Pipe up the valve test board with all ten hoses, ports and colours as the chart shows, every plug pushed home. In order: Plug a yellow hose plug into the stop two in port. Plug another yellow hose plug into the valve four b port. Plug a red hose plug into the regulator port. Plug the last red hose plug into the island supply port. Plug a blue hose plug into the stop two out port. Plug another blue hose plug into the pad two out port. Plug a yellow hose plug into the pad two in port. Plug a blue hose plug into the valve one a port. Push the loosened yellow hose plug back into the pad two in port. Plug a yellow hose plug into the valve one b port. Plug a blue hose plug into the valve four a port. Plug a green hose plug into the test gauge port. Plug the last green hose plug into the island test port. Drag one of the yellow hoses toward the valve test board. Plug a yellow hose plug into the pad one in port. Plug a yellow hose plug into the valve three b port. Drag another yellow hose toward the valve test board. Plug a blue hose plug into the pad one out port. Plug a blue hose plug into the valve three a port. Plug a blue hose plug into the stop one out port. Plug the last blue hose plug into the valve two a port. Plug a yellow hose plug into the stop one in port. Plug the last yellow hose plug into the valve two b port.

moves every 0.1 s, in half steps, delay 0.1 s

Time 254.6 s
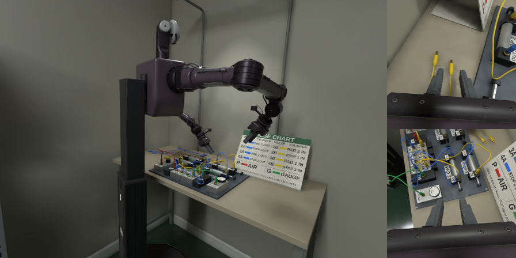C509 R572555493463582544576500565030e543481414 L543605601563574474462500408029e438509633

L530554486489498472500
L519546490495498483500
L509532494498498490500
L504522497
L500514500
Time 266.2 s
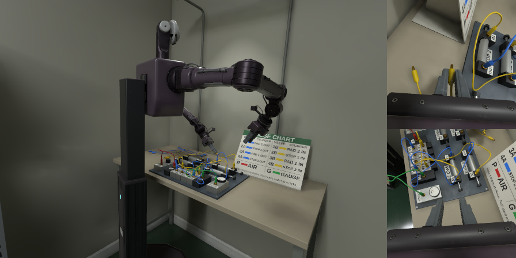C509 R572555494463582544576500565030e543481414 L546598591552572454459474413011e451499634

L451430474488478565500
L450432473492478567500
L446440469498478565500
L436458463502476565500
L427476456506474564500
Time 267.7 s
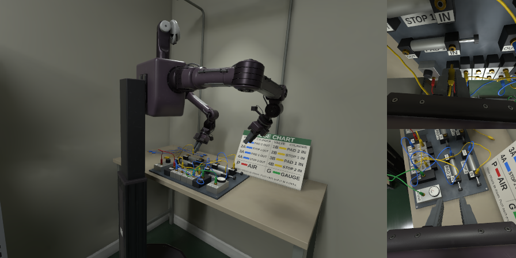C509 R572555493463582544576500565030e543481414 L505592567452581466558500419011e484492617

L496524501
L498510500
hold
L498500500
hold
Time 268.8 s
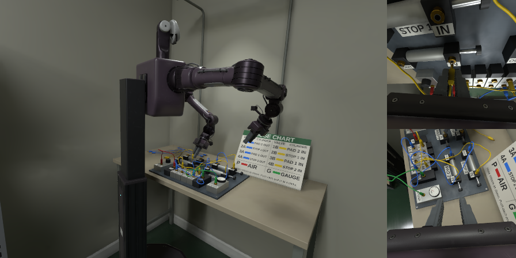C509 R572555493463582544576500565030e543481414 L505601567452581465558499419011e485496615

L496510501
L498510500
L498510500
L498512500
L498514500
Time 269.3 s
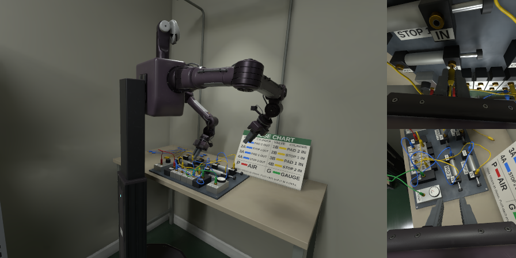C509 R572555493463582544576500565030e543481414 L505604567452581465558500419011e485498613

L498514500
L498516500
L496520501502500498500
L496522501
L498520500
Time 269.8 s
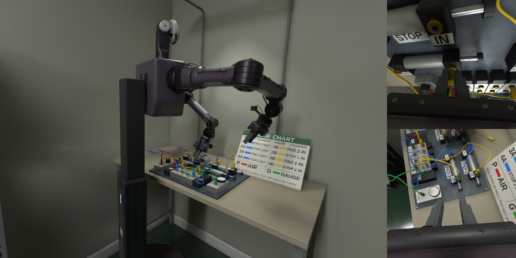C509 R572555493463582544576500565030e543481414 L505606567451580465558500419011e486500612

L496524501
L498500500502500498500
hold
hold
hold
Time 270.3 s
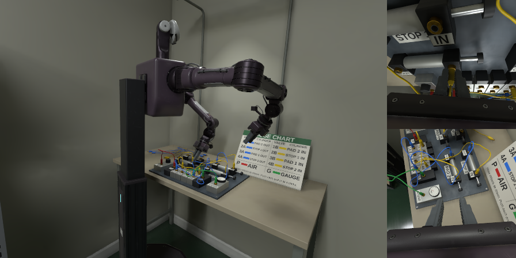C509 R572555494463582544576500565030e543481414 L505606567451580466558501418011e486500612

hold
hold
L498500500500500498512
hold
hold
hold
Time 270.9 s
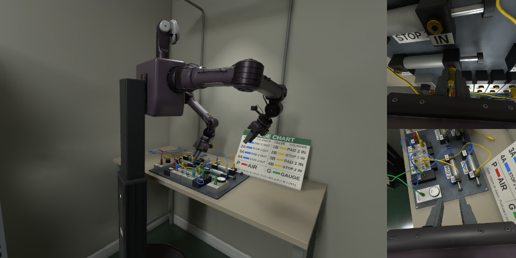C509 R572555493463582544576500565030e543481414 L505606567451580466558500418011e486500612

hold
hold
L498494502
L503488506
L508474509
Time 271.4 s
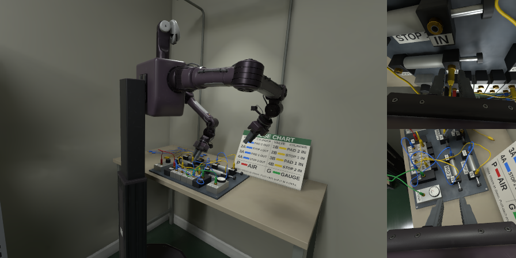C509 R572555493463582544576500565030e543481414 L505606567452581466558500418023e486499612

L512454512
L517436515502500498506
L517426517501502494500
L523430526501504484500
L536452542504510469500
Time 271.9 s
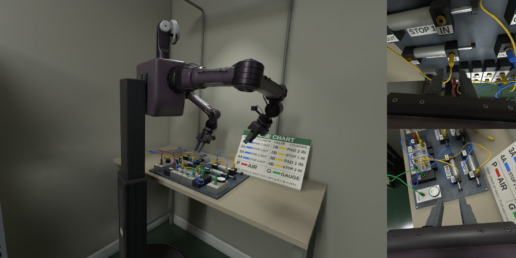C509 R572555493463582544576500565030e543481414 L510591571455583467557498418029e485491616

L549476556508516456500
L559492566511520447500
L564498570512522443500
L564498572516522444500e455474533
L564498572520522443500
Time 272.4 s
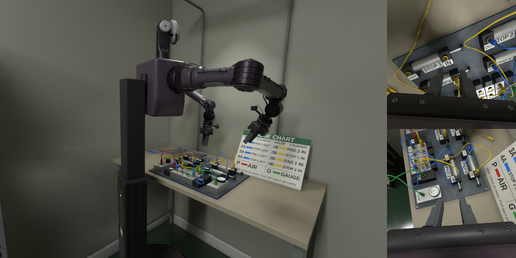C509 R572555493463582544576500565030e543481414 L524586586488597478540485410029e473480627

L563502568522522445500
L556516563525522449500
L548532552526520451500
L536538540523516459500e468546514
L521530527517512470500
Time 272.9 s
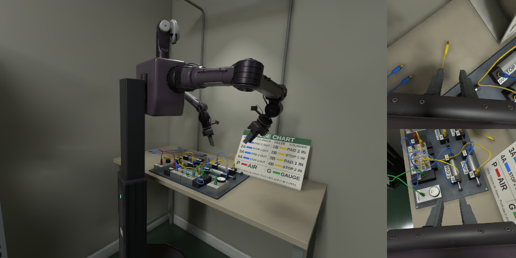C509 R572555493463582544576500565030e543480414 L542590605537593499512494401029e462480633

L509520515511506482500
hold
L498502500502500498500
L498500500
hold
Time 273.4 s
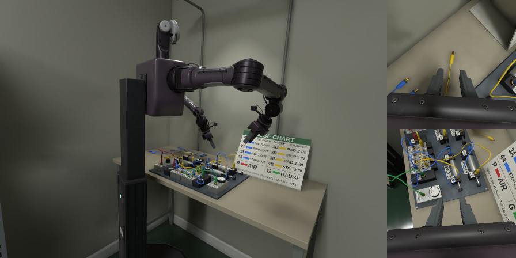C509 R572555493463582544576500565030e543481414 L545594608547588504508500400029e458486634

hold
L506514501500502490500
L516530499500506480500e488540500
L527550501500508467500e483570495
L535562504500510455500e481590487
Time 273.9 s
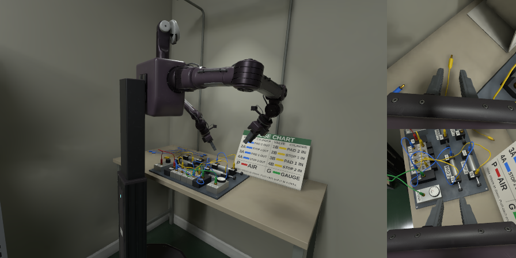C509 R572555493463582544576500565030e543481414 L548598607556583502505499400029e457490634

L536568506500510453500e489600476
L531564504502508457500
L523554502503504471500
L514542497501502486500
L508528499
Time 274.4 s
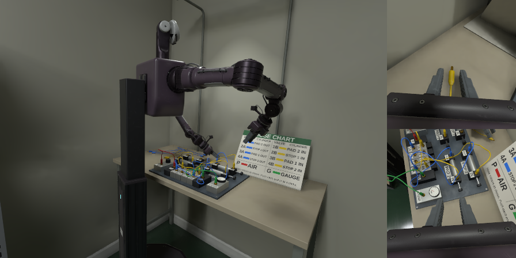C509 R572555494463582544576500565030e543481414 L556614608579561499498500400029e456513627

L502516500
L498510500500500498500
L496506501
L496504501
hold
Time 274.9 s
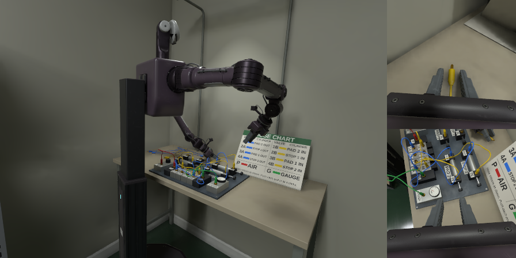C509 R572555493463582544576500565030e543481414 L557619608581558498498500400029e458517624

hold
L496504501500500502470
hold
hold
hold
hold
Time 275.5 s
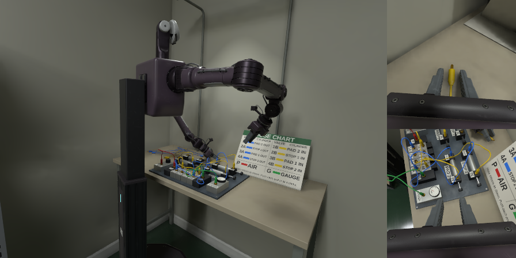C509 R572555493463582544576500565030e543481414 L557619608581559498498500400029e458517624

hold
L498504500500500500500
hold
L498498502
L498488502
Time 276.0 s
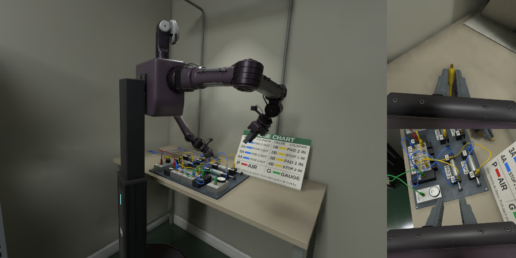C509 R572555493463582544576500565030e543481414 L557619608581558498498500400011e458518624

L498466500
L495444497498500500500
L487426494491498506500
L478412490482496513500
L470400483473494519500e462418539
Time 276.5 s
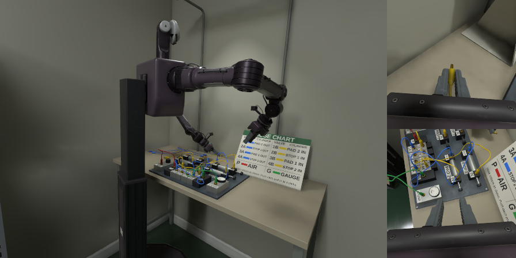C509 R572555493463582544576500565030e543481414 L556609608580560497499497400011e454510630

L466394480468492524500
L461390477465490529500
L457390475465490533500
L457390477468488534500
L457388477470486534500
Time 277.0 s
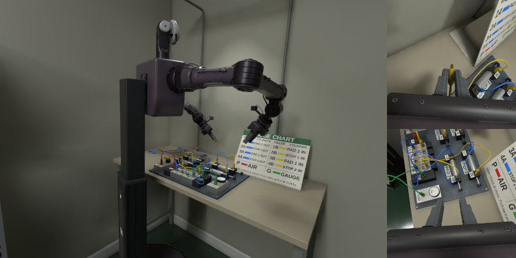C509 R572555494463582544576500565030e543481414 L546577601563576482513467406011e441489638

Re505502505 L454392472472486534500e488444502
L451398464472486536500
L445408453472484538500
L436422437475484539500
L433446425479484538500
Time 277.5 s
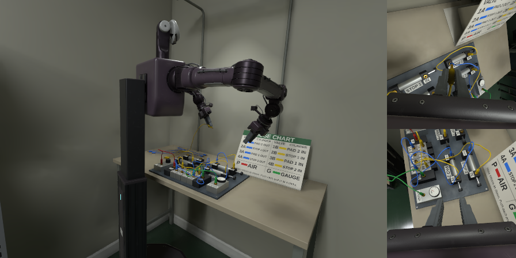C509 R572555493463582544576500565030e543481414 L535552593543585470536453419011e436476639

L436476418481484538500
L443512413481482540500e550496493
L453548411481482542500e566510492
L459570412483482542500e575526488
L461576411485482541500
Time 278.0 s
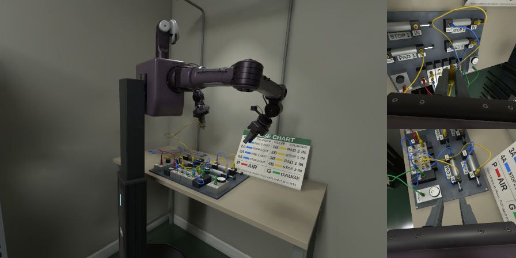C509 R572555493463582544576500565030e543481414 L519549570516589458565458436011e445473637

L462576413489484539500
L460576414491484540500
L458576414493484540500
L460576416495484540500
L468574427496486533500
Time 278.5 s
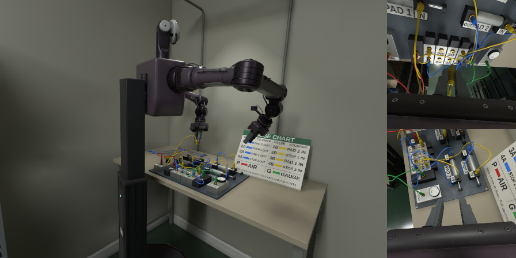C509 R572555493463582544576500565030e543481414 L509571546488586450586483451011e466487630

L475572444498490525500
L483568460501496514500e534542463
L489564474e523532471
L494556479
L498546480500498498500
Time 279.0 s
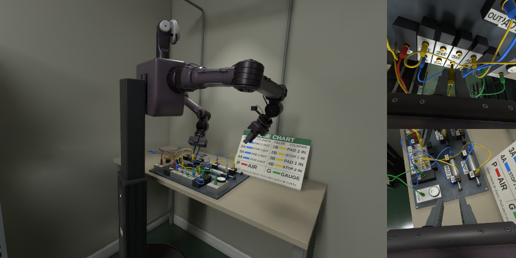C509 R572555493463582544576500565030e543481414 L504591531475581447591501458011e478501620

L502532479
L504520477
L504510479
L501506484
L500502490
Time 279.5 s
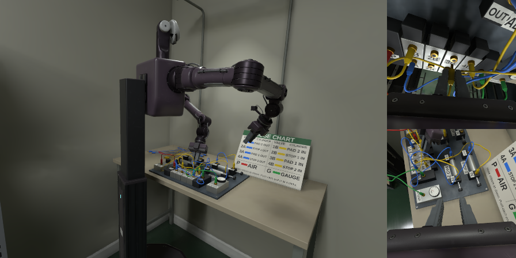C509 R572555493463582544576500565030e543481414 L505600525476581447591500459011e481507614

hold
hold
hold
L496502501
L496506501
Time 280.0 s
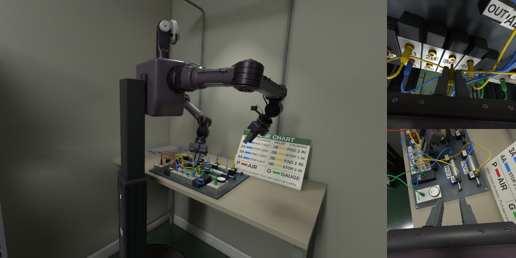C509 R572555493463582544576500565030e543481414 L505600524476581447591500459011e481508613

L498508500
L498510500
L496510501
L496510501
L498510500
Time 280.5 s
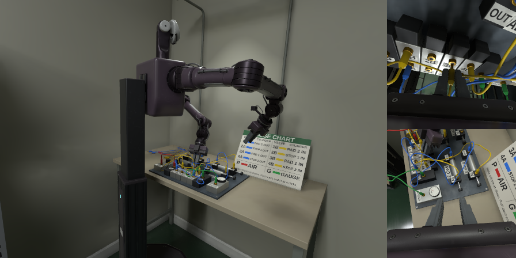C509 R572555493463582544576500565030e543481414 L505603524476581447591500459011e481509612

L498510500
L498512502
L498514502
L496514503
L496516503
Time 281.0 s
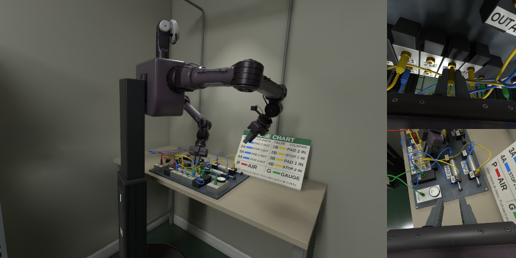C509 R572555493463582544576500565030e543481414 L505605524475581446591500459011e481511612

L496520503
L496524503
L496522503
L496524503
L498500500502500500500
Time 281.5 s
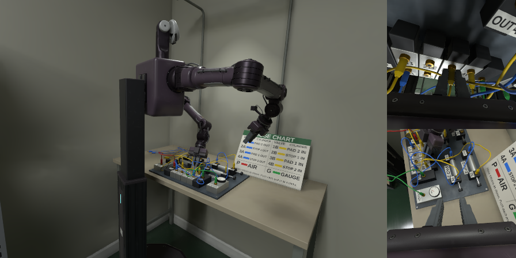C509 R572555493463582544576500565030e543481414 L505606524475580446591500458011e481511611

hold
hold
hold
hold
hold
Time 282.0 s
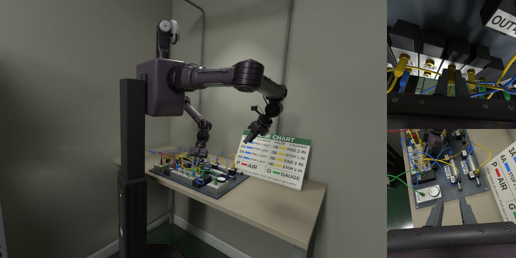C509 R572555493463582544576500565030e543481414 L505606524475580446591500458011e482511611

L496506503502500498500
L496510503
hold
L496508503502500500512
L496506503
hold
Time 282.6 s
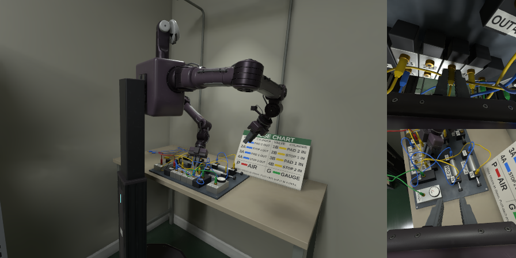C509 R572555493463582544576500565030e543481414 L505606524475580446591500458011e481511611

hold
L498498500
L499490504
L502480510
L505464515
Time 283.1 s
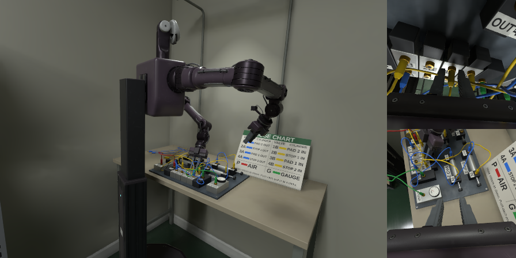C509 R572555493463582544576500565030e543481414 L506606524475581447591500458023e481511611

L506446519
L504426522
L500412522501502496496
L496408535500510490500e484436537
L489412553501518484500
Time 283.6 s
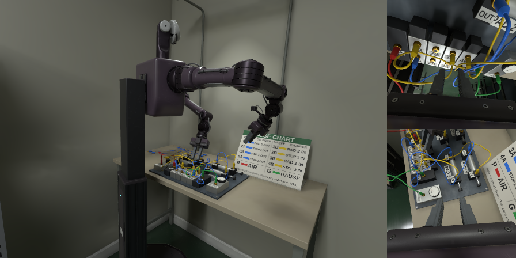C509 R572555494463582544576500565030e543481414 L507590530477582447591499458023e479502618

L486436578500526480500
L482462599502530475500
L478484612502530475500
L475496620502532475500
L476500622504532475500
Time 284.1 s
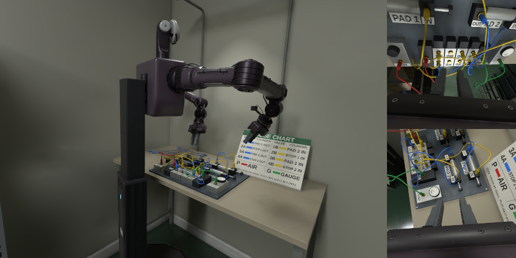C509 R572555493463582544576500565030e543481414 L504575552482587453576482438019e464486631

L477500620504532477500e432464527
L477500620504534477500
L478500622506534477500
L476502622506532479500
L476502622506534479500
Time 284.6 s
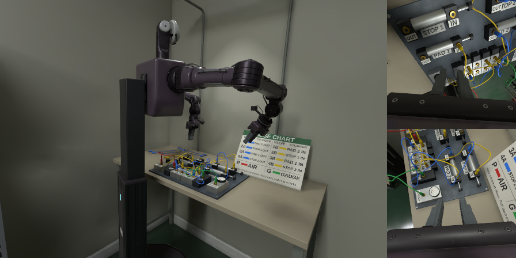C509 R572555493463582544576500565030e543481414 L498575586489591461548470418019e443478638

L478500622508534478500e448484503
L478498622508534478500e455482500
L479500620509534480500e465496498
L477500620509536482500e469508499
L477500620511536482500
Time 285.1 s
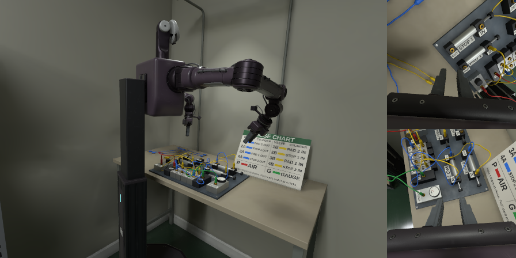C509 R572555494463582544576500565030e543481414 L492575620497595469513469406019e428475639

L477500620511536482500
L478500622511536482500
L479504620511536484500
L481520609513536483500e513514502
L483542597514536485500e519530505
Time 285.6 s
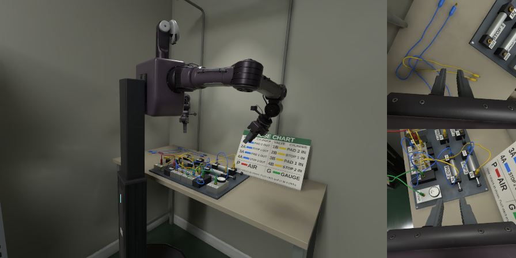C509 R572555494463582544576500565030e543481414 L487575650504597477480478405019e423476638

L485570584514534485500e531534502
L489588573514534485500
L490588565514534487500
L492580554514530489500
L494554536511520492500
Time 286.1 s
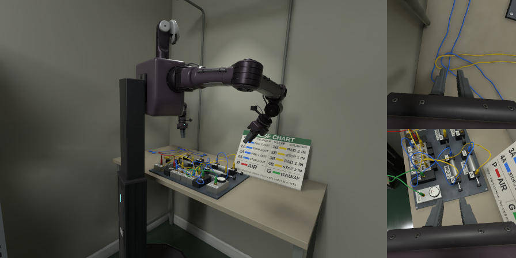C509 R572555494463582544576500565030e543481414 L483595677512598486445495417019e431485639

L497528517505510495500
L499510504504504497500
hold
hold
hold
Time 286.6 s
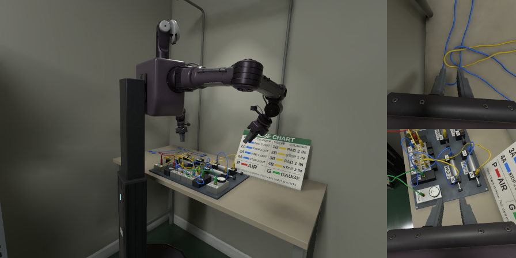C509 R572555494463582544576500565030e543481414 L482603682514598490437501423019e435489638

hold
hold
L499498496
L499498496
hold
hold
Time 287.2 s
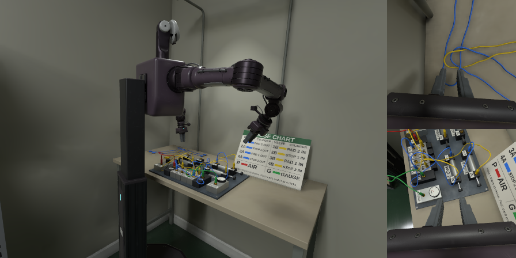C509 R572555494463582544576500565030e543481414 L483603682514598490437501423019e435489638

L503512495498500500493
L508528490498500498500
L512542486498500498500
L514550485496500499500
L514550487
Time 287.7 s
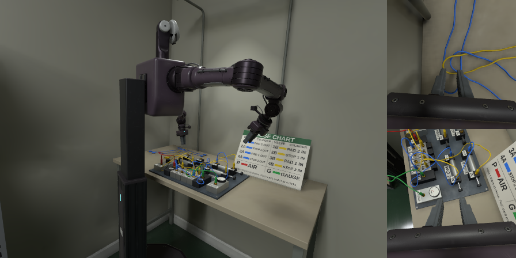C509 R572555494463582544576500565030e543481414 L485610680515598488437500423017e438493638

L510542490497500496500
L505530493
L499520496
L498508498
L496502499
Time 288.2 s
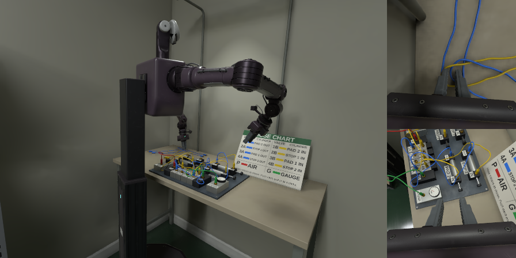C509 R572555494463582544576500565030e543481414 L487620679516598486436499423012e445502634

L498502498
L498506498
L498506498
L498508498
hold
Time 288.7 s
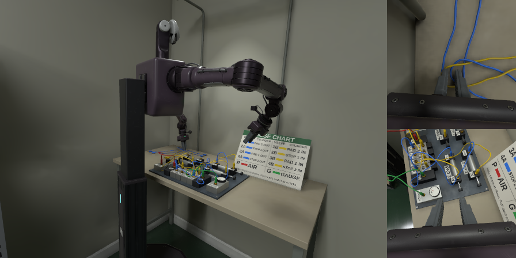C509 R572555493463582544576500565030e543481414 L487620679517598486437500423012e446503634

hold
L495500497
L493494497
L493496497
L493498495
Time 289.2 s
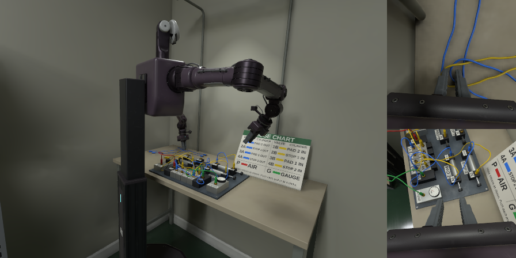C509 R572555494463582544576500565030e543481414 L487620679517598486437500423012e445503634

L495500495
L495504497
L498506498
L500504498
L500502498
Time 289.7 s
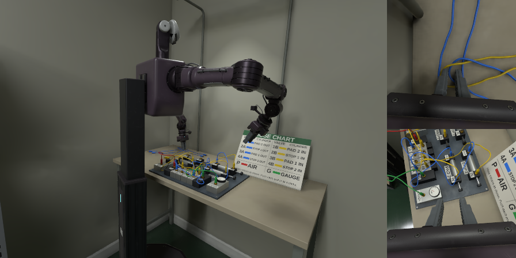C509 R572555494463582544576500565030e543481414 L486621679516598486436500423012e445503634

hold
hold
hold
L498500498500500500487
hold
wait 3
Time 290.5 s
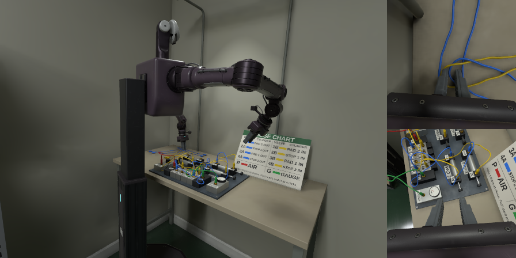C509 R572555494463582544576500565030e543481414 L486621679517598486436500423012e445504634

hold
L497500496
hold
L497496496
L497488496
L498472498
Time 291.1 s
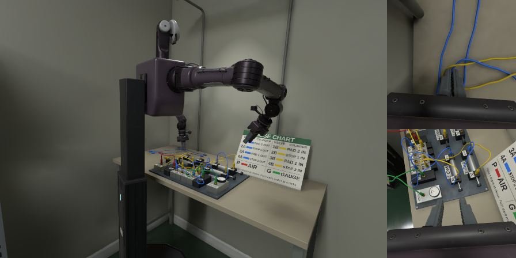C509 R572555494463582544576500565030e543481414 L486621679517598486437500423002e445503634

L498454498502500500500
L498438498504496499500
L500426498508492497500
L502418498511486494500
L504412499515482491500
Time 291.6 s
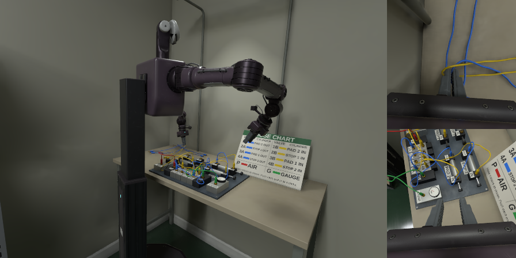C509 R572555494463582544576500565030e543481414 L486608679518598490439503421002e435492638

L504410499517480491500
L504408499518480489500
L504408501516480489500
L504408501514478487500
L506408501512478486500
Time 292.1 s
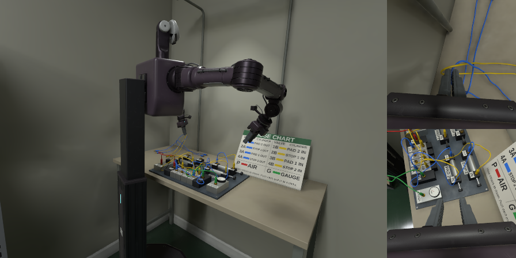C509 R572555494463582544576500565030e543481414 L488583679527596510456522413002e412482636

L506408501507480484500
L506408501503480485500
L506408501499480484500
L506410501499480484500
L508410501499480482500
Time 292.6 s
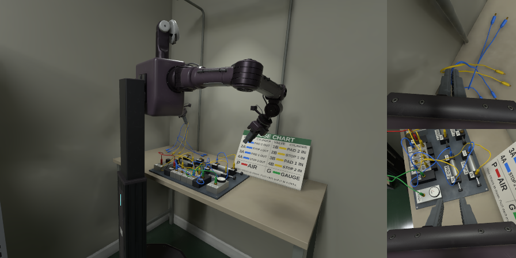C509 R572555494463582544576500565030e543481414 L489560680536591522476532408002e398481631

L508408501497482482500
L506406501497482482500
L506416501497482484500
L506428501497486486500
L504450499498490490500
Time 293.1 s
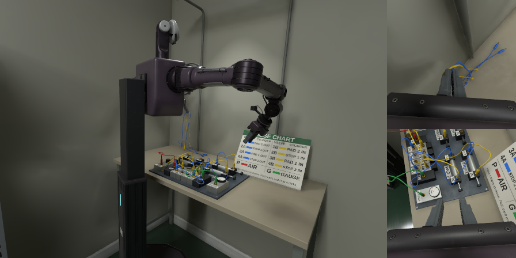C509 R572555494463582544576500565030e543481414 L491535680546584528499532405002e393481628

L500474500
L498490500500498498500
L500496498
hold
hold
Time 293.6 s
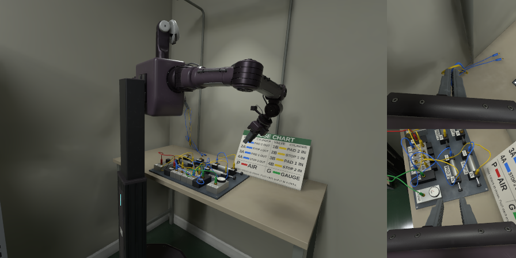C509 R572555494463582544576500565030e543481414 L492526681549582529507530405002e393480628

hold
hold
hold
hold
hold
